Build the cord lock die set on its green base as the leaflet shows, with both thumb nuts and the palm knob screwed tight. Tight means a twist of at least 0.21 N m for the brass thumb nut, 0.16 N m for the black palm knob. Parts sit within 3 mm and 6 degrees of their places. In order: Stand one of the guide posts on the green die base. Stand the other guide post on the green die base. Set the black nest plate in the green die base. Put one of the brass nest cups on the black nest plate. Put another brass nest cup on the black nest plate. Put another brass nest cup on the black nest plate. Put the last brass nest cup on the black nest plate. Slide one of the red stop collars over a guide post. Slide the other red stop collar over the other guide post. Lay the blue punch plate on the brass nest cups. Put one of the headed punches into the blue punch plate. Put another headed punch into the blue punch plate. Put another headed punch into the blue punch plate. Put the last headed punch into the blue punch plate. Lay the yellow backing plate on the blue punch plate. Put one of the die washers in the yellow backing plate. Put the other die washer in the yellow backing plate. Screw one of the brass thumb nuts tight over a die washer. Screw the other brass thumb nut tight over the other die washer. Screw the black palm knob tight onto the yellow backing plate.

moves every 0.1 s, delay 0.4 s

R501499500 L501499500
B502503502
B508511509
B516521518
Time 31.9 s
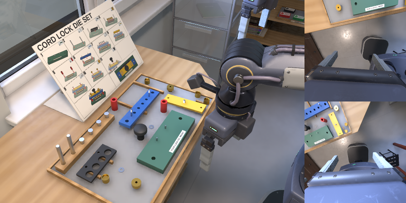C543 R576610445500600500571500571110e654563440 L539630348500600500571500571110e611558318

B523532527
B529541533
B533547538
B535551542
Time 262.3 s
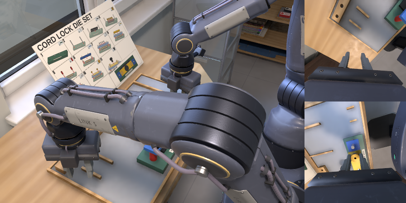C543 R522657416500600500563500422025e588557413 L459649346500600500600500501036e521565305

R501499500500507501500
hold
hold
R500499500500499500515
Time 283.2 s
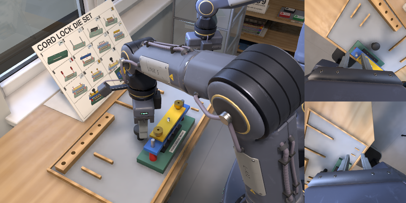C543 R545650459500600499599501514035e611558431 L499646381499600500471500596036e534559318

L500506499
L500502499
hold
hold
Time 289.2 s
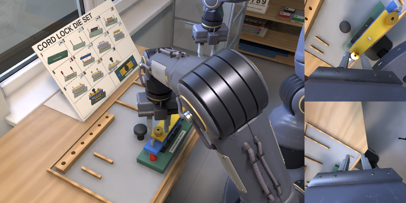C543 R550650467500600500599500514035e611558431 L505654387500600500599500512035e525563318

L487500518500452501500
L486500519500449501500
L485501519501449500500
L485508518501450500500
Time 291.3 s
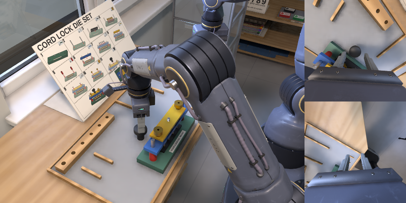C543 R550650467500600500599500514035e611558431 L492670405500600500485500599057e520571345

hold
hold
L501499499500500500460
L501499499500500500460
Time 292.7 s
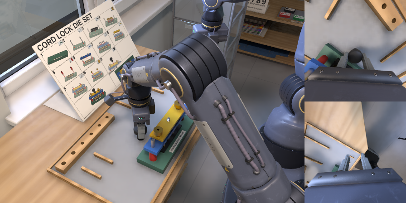C543 R550650467500600500599500514035e611558431 L492677405499600500485500599042e519573347

hold
L500494500501500500504
L500485500
L502467499500498500500
L504451498500493500500
L510440497500481500500
L516438496500467499500
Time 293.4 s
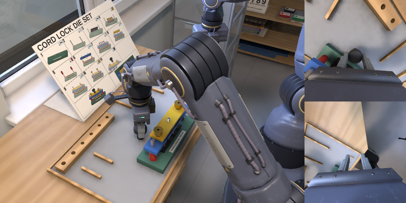C543 R550650467500600500599500514035e611558431 L491674405499600500485500599042e519572346

L522446496500456500500
L525460496500450500500
L527477495500446500500
L526491495500446499500
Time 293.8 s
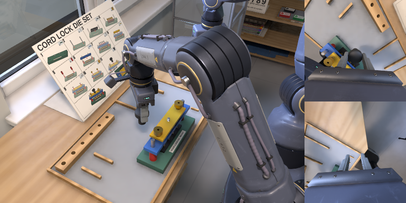C543 R550650467500600500599500514035e611558431 L495652404500600500459499591043e528564338

L524498495500448500500
L522500495500453500500
L518504496500464500500
L512509497500477500500
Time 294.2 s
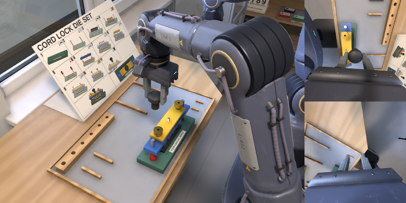C543 R550650467500600500599500514035e611558431 L506640403500600500407500537043e539559335

L505512498500489500500
L501510498
L500505499
hold
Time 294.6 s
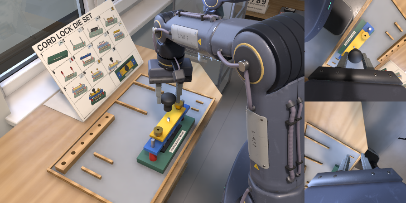C543 R550650467500600500599500514035e611558431 L513642401500600500401500485043e545557334

hold
L501504499
L500509498
L500510498
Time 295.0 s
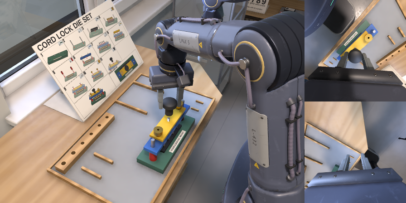C543 R550650467500600500599500514035e611558431 L513645401500600500402500482043e545558335

L500509499
L501508499
L501506499
L500504499
L500503499
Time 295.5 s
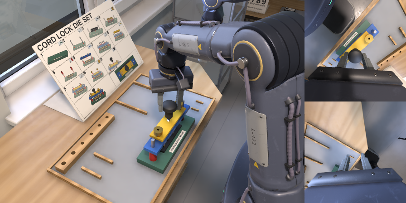C543 R550650467500600500599500514035e611558431 L513649401500600500402500482043e544558337

hold
hold
L500501499500513500500e493502497
L500501499500529500500
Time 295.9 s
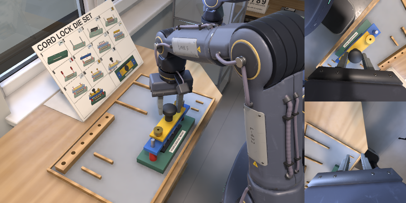C543 R550650467500600500599500514035e611558431 L513652401500600500402500482043e544558338

L500501499500544500500
L501501499500555500500
L500501499500560500500
L500501499500561500500
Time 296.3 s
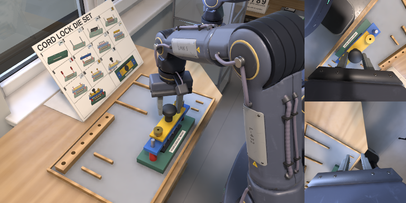C543 R550650467500600500599500514035e611558431 L513652401500600500400500495043e542559336

L500501499500561500500
L500501499500562500500
L500501499500561500500
L500501500500561500500
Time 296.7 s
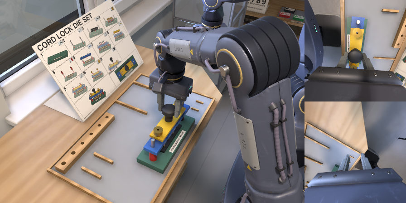C543 R550650467500600500599500514035e611558431 L513652401500600500426500567043e536560334

L500501500500562500500
L500501500501561500500
L501501499501562500500
L501501500500562500500
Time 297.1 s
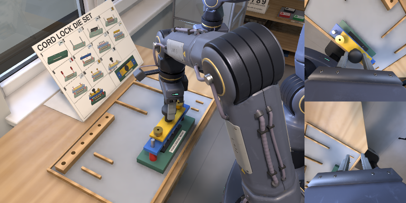C543 R550650467500600500599500514035e611558431 L513652401500600500506500600043e531561332

L501501500500561500500
L500501500500561500500
L501501500500561500500
L501501500500561500500
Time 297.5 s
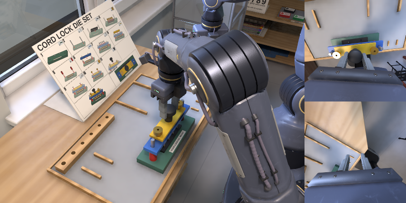C543 R550650467500600500599500514035e611558431 L513652401500600500582500558043e526563330

L501501500500562500500e483509496
L501501500500561500500
L501501500500563500500
L501501500500562500500
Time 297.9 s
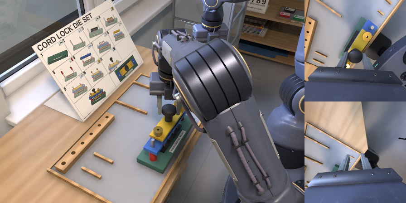C543 R550650467500600500599500514035e611558431 L513652401500600500596500473043e520566328

L501501500500562500500
L501501500500562500500
L501501500500562500500
L501501499500563500500
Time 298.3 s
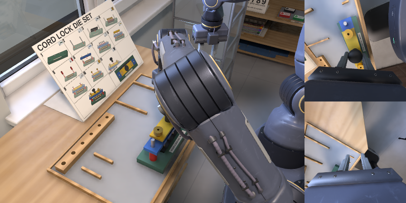C543 R549650467500600500599500514035e611558431 L513652401500600500540500409043e514570327

L501501499500562500500e481516498
L501501499500561499500
L500501499500550499500
L501501499500537500500
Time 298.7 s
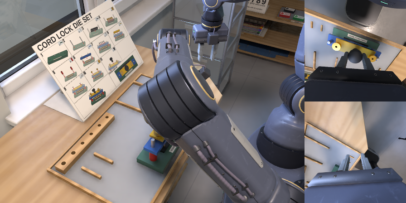C543 R550650467500600500599500514035e611558431 L513652401499600500455500411043e508574325

L501501499500522500500
hold
hold
hold
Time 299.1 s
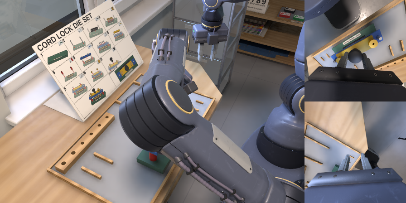C543 R550650467500600500599500514035e611558431 L513652401500600500405500469043e502580325

L500501499500500500514
L500501499500500500510
hold
hold
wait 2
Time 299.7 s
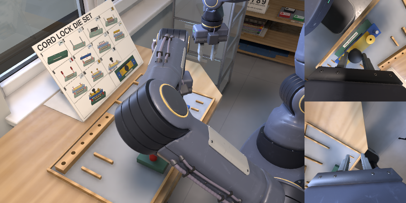C543 R550650467500600500599500514035e611558431 L513652401500600500402500482043e502580325

L501499499500493500500
L501499499500480500500
L501499500500464500500
L501499500500450500500
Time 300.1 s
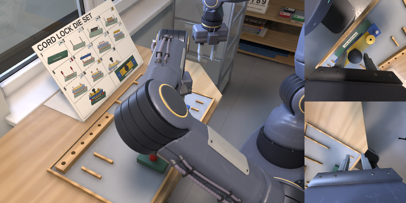C543 R550650467500600500599500514035e611558431 L513652401500600500402500482053e501580325

L501499499500443500500
L500499499501440501500
L500500499500439501500
L501499499500439500500
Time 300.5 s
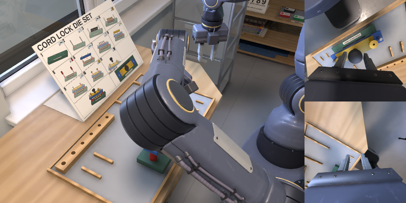C543 R550650467500600500599500514035e611558431 L513652401500600500421500438053e505577325

L501499499500439500500
L501499499500440500500
L500499499500440500500e511493502
L500499499500440500500
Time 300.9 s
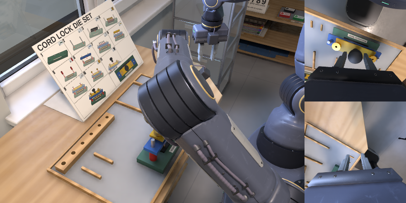C543 R550650467500600500599500514035e611558431 L513652401500600500499500400053e512571326

L500500499500439500500
L501499500500438501500
L501499499500440501500
L501499499501439500500
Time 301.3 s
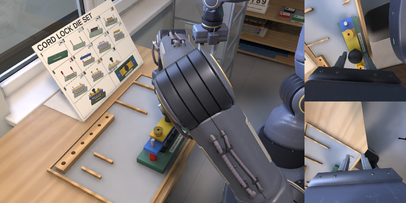C543 R550650467500600500599500514035e611558431 L513652401500600500576500435053e517568327

L501500499501439500500
L500500499500440500500
L500499499500440500500
L500499499500440500500
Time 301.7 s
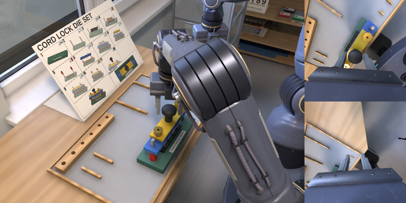C543 R550650467500600500599500514035e611558431 L513652401500600500598500520053e523564329

L501499499500440500500
L501499499500440500500
L501499499501440500500
L501499499501439500500
